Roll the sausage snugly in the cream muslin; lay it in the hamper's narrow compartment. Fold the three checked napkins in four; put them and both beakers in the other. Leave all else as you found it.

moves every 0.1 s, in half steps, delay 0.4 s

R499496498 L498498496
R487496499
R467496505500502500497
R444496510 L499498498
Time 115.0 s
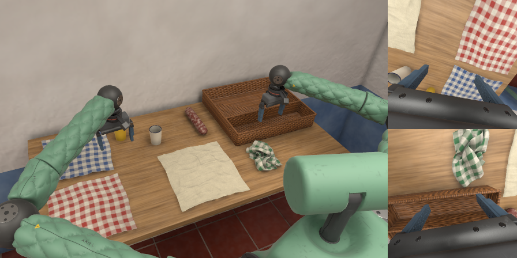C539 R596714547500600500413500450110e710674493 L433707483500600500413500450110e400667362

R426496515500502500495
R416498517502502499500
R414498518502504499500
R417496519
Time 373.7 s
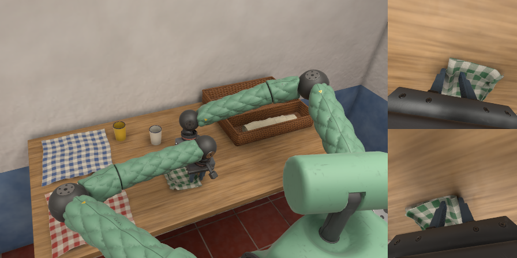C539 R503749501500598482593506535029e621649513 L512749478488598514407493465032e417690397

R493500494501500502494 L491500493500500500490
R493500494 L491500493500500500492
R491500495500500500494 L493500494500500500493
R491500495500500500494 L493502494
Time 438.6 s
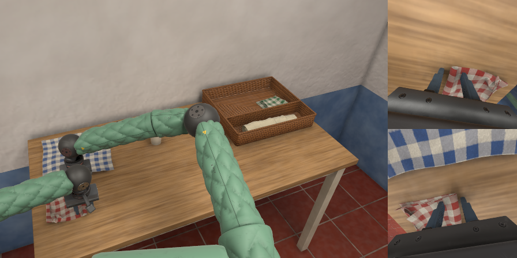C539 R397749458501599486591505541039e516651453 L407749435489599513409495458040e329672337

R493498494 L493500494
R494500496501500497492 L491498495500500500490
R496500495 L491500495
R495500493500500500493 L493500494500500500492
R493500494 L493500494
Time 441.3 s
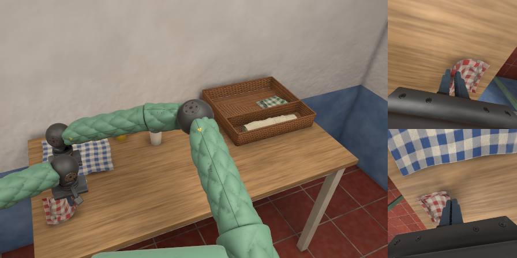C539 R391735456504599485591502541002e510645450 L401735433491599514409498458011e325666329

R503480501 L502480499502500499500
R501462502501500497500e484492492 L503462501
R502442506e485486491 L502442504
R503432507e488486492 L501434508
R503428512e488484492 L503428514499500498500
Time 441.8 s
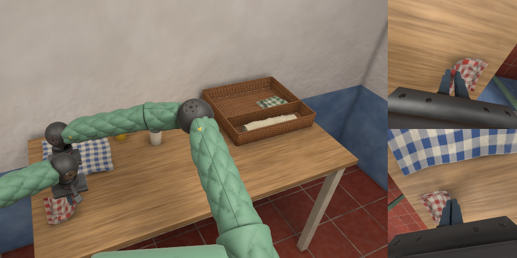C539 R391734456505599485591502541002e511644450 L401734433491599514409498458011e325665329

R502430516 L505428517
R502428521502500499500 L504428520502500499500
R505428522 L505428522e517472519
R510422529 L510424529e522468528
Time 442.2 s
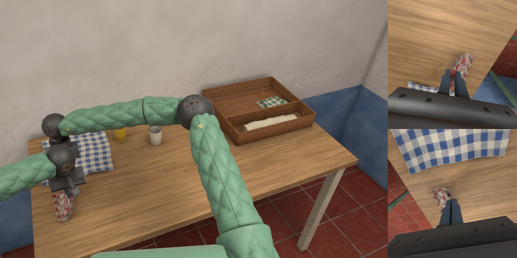C539 R391722458506599486591501541002e511638448 L401722434492599515409499458011e326659329

R517422536 L519422535e529472538
R523424545500502500500 L523424547e534474546
R522432549 L523432551e538476549
R518442553 L520442554503502501500
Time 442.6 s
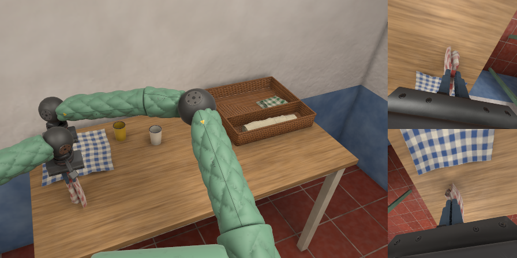C539 R391707462506599486591500541002e512631446 L401707439493599515409500458011e329652332

R514454555502500499500 L516454556
R510460561 L510460561
R508464566 L508464566
R504470574 L504468574
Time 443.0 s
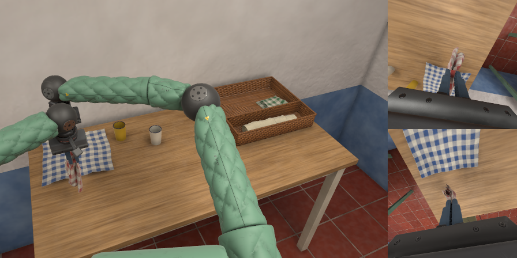C539 R395692472506599486591500540002e514627445 L406692449493599515409500459011e336645340

R501474577 L501474577e551502561
R499480576 L497480577e553502560
R497484572502502499500 L495484573e551506557
R498490557 L496490558e544512549
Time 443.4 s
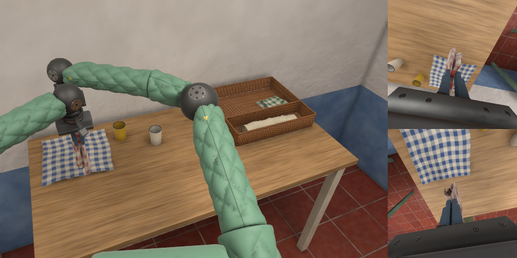C539 R396684487506599486592500540002e510628444 L408684463493598516409500459011e345642350

R499494539 L495494541500502500500e536514539
R501496519 L498496520
hold
hold
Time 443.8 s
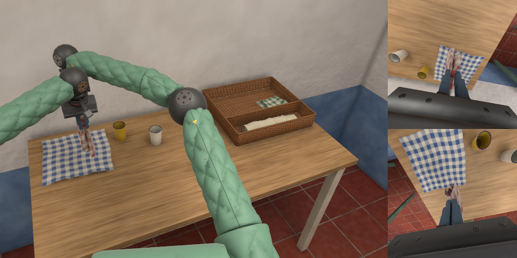C539 R396680503506599486592500539002e500633442 L407681480493598516409500459011e354641360

hold
hold
hold
L501500497
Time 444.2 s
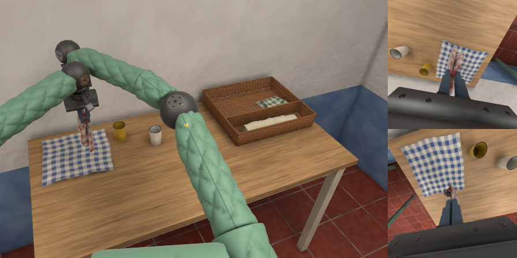C539 R396680507506599487592499540002e498634442 L407680484493598516408500460011e356641362

hold
hold
hold
hold
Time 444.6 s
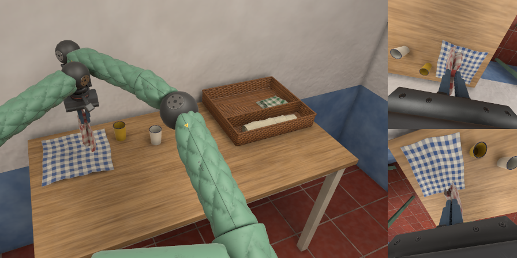C539 R396680507506599487592499540002e498634442 L407681484493598516408500460011e356641362

hold
hold
hold
hold
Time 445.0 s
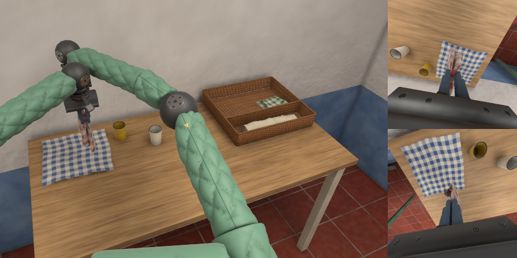C539 R396680507506599487592499540002e498634442 L407681484493598516408500460011e356641362

L501496497
hold
hold
hold
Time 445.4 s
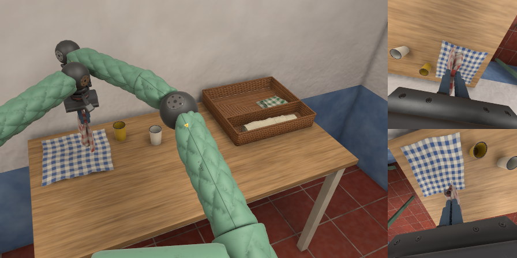C539 R396680507506599487592499540002e498634442 L406681484493598516408500460011e356641362

hold
B500497500
B500492500
B501487500
B501482500
B501477500
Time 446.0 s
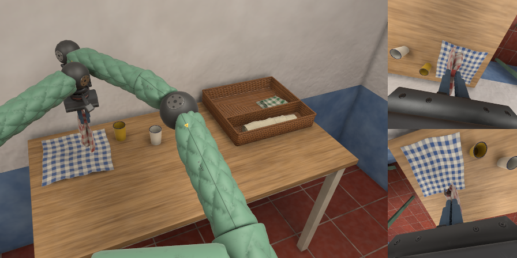C539 R396680507506599487592499540002e498634442 L406681484493598516408500460011e356641362

B501472500
R503496497501500502500 B501467500
B501462500
B501457500
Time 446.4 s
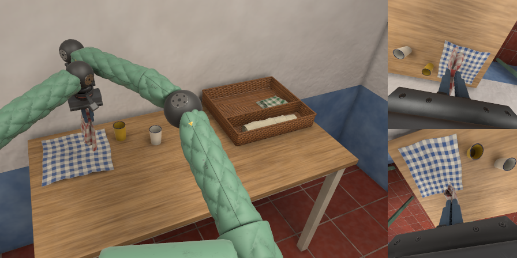C539 R401680511506599487592499540002e504634446 L412681487493598516408500460011e363641366

B502454500
L502498499 B502450499
R504498498 B502446499
B502443499
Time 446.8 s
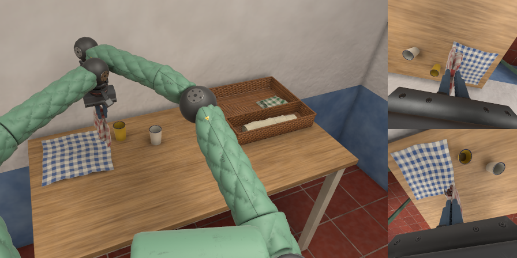C539 R413680518506599487592500540002e518634454 L424681495493598516408500460011e376641374

B502441500
B502438500
B502436499
B502433499
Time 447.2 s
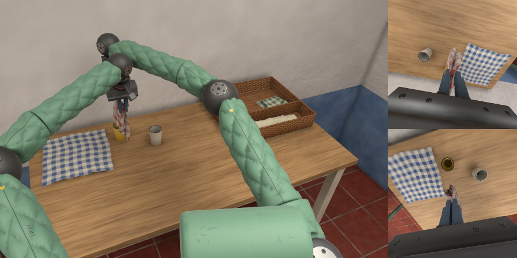C539 R433680530506599487592500539002e538634466 L443681507493598516408500460011e396641386

B502434500
B502432499
B503430499
B503430500
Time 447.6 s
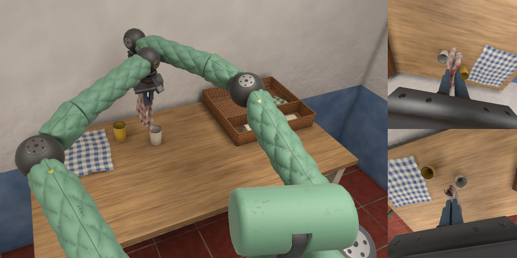C539 R456680544506599487592500539002e562634480 L467681521493598516408500460011e420641400

B502433500
B502433499
B502433499
B502436500
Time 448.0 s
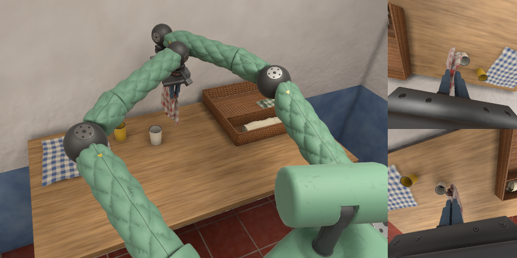C539 R482680560506599487592500539002e588634496 L493681536493598516408500460011e445641416

B502437500
B502439499
B502442499
B502445500
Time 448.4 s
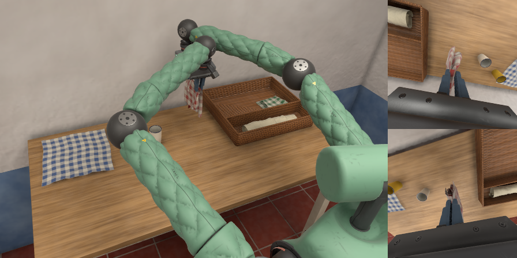C539 R507680575506599487592500539002e612634510 L518681551493598516408500460011e470641431

B502447500
B502451500
B502457500
B502461499
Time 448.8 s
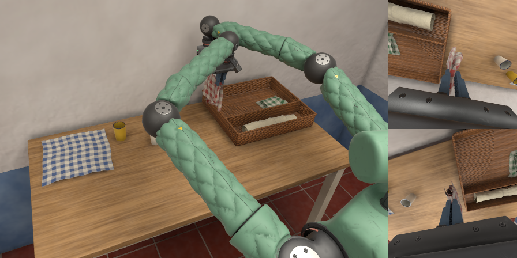C539 R530680588505599487592500539002e634634523 L540681565493598516408499460011e491641444

B501464499
B501470500
B501475500
B500479500
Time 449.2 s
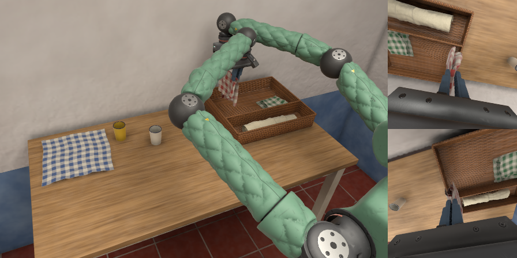C539 R547680599505599487592500539002e651634533 L558681575493598516408499461011e508641454

B500484500
B501490500
B500496500
hold
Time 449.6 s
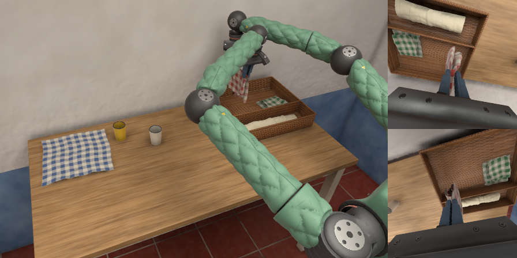C539 R558680605505599487592500539002e661634539 L569681582493598516408499461011e518641460

hold
hold
hold
hold
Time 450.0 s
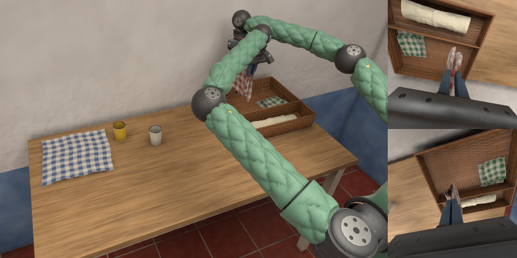C539 R562681607505599487592500539002e663634540 L572681584493598516408499461011e520641461

hold
hold
hold
hold
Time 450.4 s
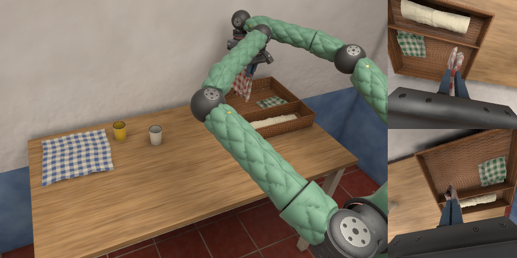C539 R561680607506599487592500539002e663634540 L572681583493598516408500461011e520641461

hold
hold
R503498497
hold
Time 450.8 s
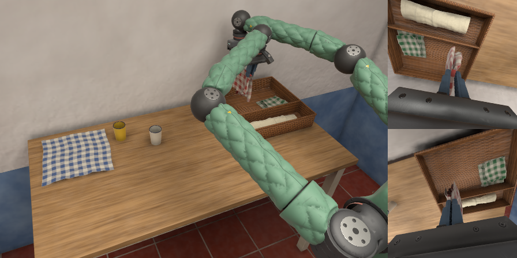C539 R561680607506599487592500539002e663634540 L572681583493598516408500461011e520641461

hold
hold
hold
hold
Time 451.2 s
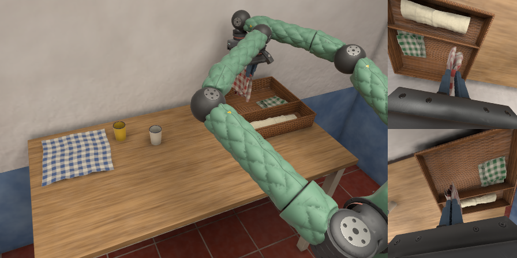C539 R561680607506599487592500539002e663634541 L572681583493598516408500461011e520641461

hold
hold
hold
hold
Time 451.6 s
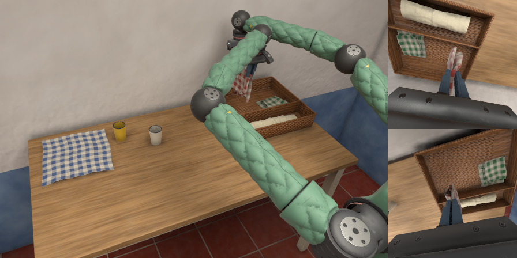C539 R561680607506599487592500539002e663634540 L572681583493598516408500461011e520641461

hold
hold
hold
hold
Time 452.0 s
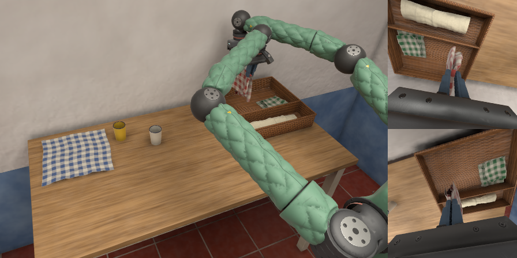C539 R561680607506599487592500539002e663634540 L572681583493598516408500461011e520641461

hold
hold
hold
hold
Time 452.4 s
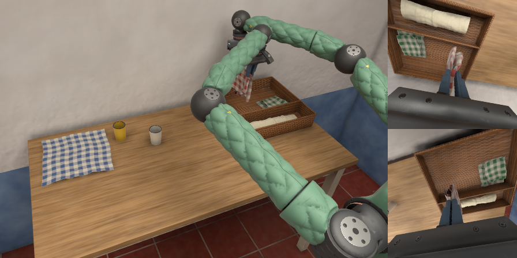C539 R561680607506599487592500539002e663634540 L572681583493598516408500461011e520641461

hold
hold
hold
hold
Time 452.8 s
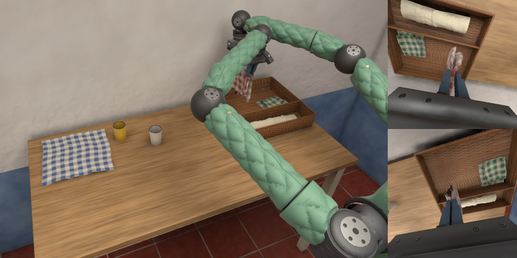C539 R561680607506599487592500539002e663634540 L572681583493598516408500461011e520641461

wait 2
R501500497 L499500498
R492516497 L492516497
R483538496 L484538498
R478560498 L477558501
R477572503500498500500 L476570504500498500500e492548507
R484572502 L484572502e495548509
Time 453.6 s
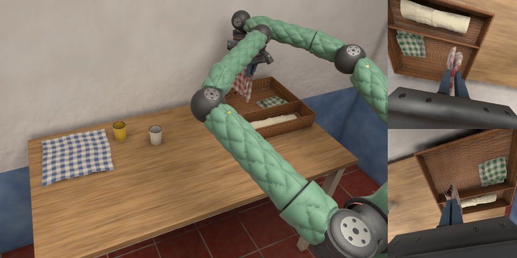C539 R560682607505599487592500539002e662634540 L571682583493598516408500461011e520642461

R494568500 L493566503e501544513
R504562500 L503564503e507542517
R514560503 L514560503
R525556509 L527556508
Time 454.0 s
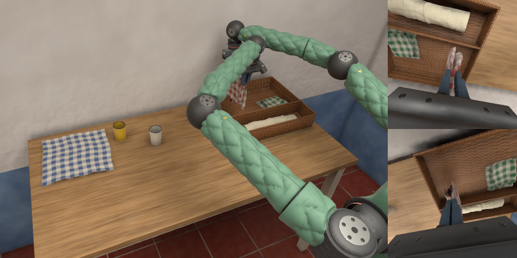C539 R555697608506599486592500540002e658643541 L566697584493599516408500460011e517649461

R537554515 L536554513
R544552517 L542550517
R544546517 L544548517
R544542517 L544544517e537536537
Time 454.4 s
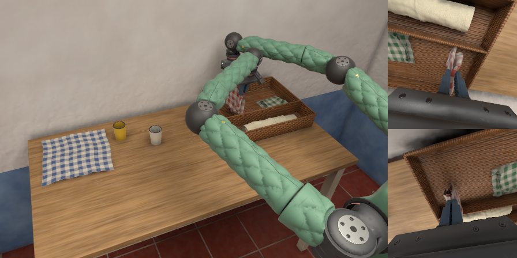C539 R557710609506599487592500540002e661649544 L568711586493599516408500460011e517656463

R545542516 L544544517e539534536
R546542518 L546540518e541536537
R546540518 L546538518e544538538
R546536518 L547536520e545536536
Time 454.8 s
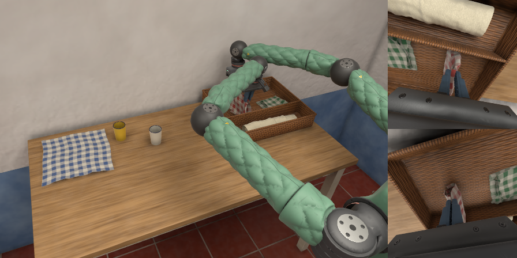C539 R566721613506599487592500540002e669653548 L577722590493599515408499460011e522662468

R545532516 L542534517e544530534
R541530516 L541530516
R541528516 L541528516
R540528514 L541528516
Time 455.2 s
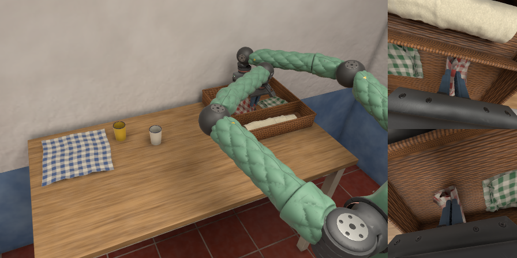C539 R576731617506599487592500540002e677656551 L587731594493599515408499460011e530666475

R541526516 L539526516
R537522515 L534522514
R531516511 L531516511
R525512507 L525512507
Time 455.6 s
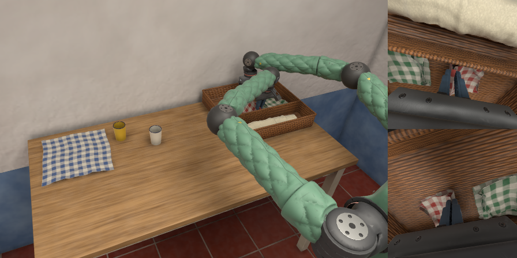C539 R585738621506599487592500540002e684659554 L596738598493599515408499460011e537670480

R517506504 L517506504
R509502501 L509502501
hold
hold
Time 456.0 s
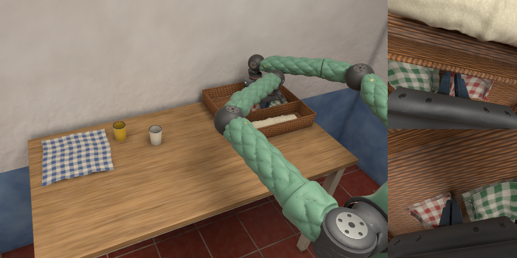C539 R592743624505599487592500540002e689661555 L603743601492599515408499460011e543674483

hold
hold
hold
L500494496
hold
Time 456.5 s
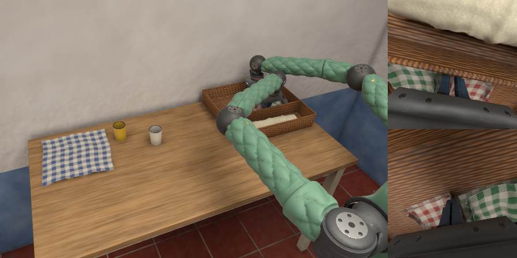C539 R593743625506599487592500540002e690661555 L604744602493599516408499460011e544674484

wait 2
R504496498 L504496498
R506496500500500500512 L507496501500500500510
R509494501e476524499 L507494501500500500506e522508512
R507492501502500499517e476512495 L506492500500498500517
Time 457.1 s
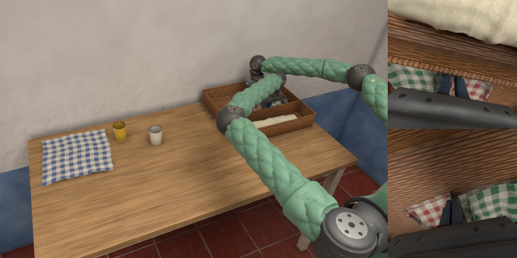C539 R593743625506599487592500540002e690661555 L604743601493598516408499460011e544674484

R506490500 L504490500
R504488498500500500503 L504490500502500499514
R504488500 L504490500
R504490500 L504490498
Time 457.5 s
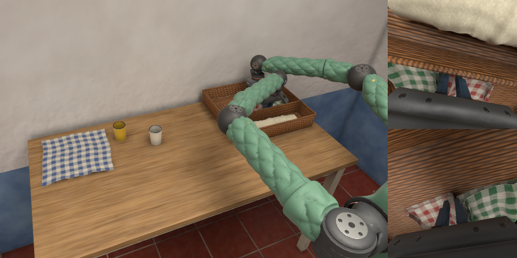C539 R595743626506599487592500540025e691661555 L606743602492599515409499459017e545673485

R506486500 L506486500
R509480501 L509480501
R509468501 L509470501
R504458498 L504458498
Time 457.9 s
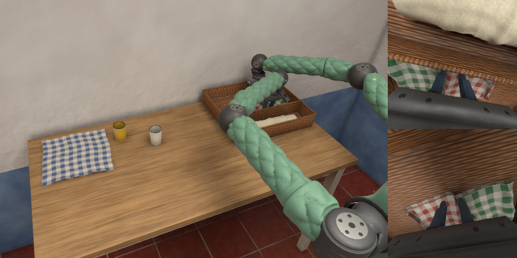C539 R596742626506599487592500540028e691660555 L607742603493598516409500459031e546673485

R495440493 L493440494
R485424489 L485424491e504474500
R477414486 L478416488e502464499
R474420485 L474418485
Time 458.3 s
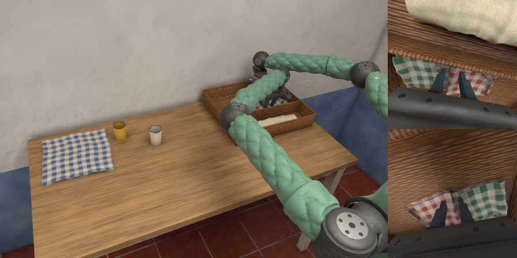C539 R597736627506599487592500540028e693657555 L608736603493598516409500459031e547670485

R485450489 L482450488
hold
L502500499
hold
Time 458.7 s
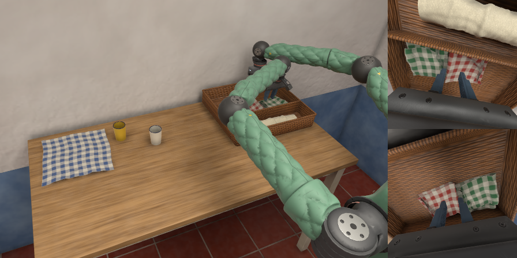C539 R593720625506599487592500540028e691649553 L604720601493598516409500459031e544661483

R498494496 L498496496
hold
L498494494
L498494494
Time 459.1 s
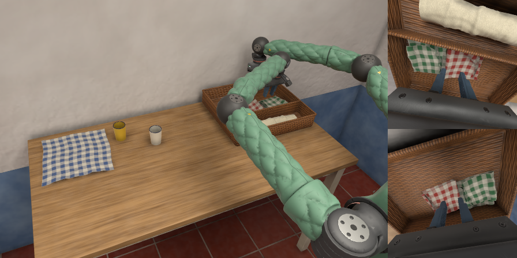C539 R593718625506599487592500540028e690649553 L604718601493598516409500459031e543660482

hold
hold
hold
hold
